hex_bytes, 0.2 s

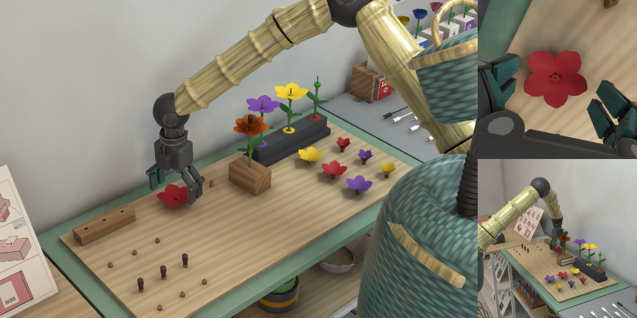R -153 1070 1410, 0 100 -1, 86 0 -51, 102. Base. Camera 1126, 0 57 82, 100 0 0

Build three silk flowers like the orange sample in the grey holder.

8017FF888800800800161800800800
